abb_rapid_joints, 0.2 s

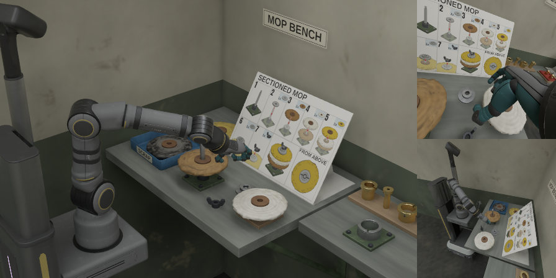R joints -18 -9 -56 109 28 45 -16, 435 -185 147, 21 39 -90, 87 -49 -1, 37, tips 13 5 95, 13 73 96, 5 36 62. Torso joints 409. Base. Camera -678 -1549 1180, 53 70 -48, 79 -61 -2
MoveAbsJ [-18.3,-9.1,-55.7,108.9,28.2,44.8,-15.7], vmax, fine, tool0;
g_MoveTo 37.3;
Set_thumb [12.9,4.9,95.5];
Set_index [12.5,73.3,96.2];
Set_middle [5.2,36.3,62.2];
Set_torso [408.7];
Set_base [0.0,0.0,0.0];

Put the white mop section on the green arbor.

MoveAbsJ [-10.4,13.3,-65.6,101.8,58.2,56.2,-40.4], vmax, fine, tool0;
g_MoveTo 37.4;
Set_thumb [12.8,5.2,95.5];
Set_index [12.5,73.4,96.2];
Set_middle [5.2,36.3,61.8];
Set_base [0.0,0.1,0.0];
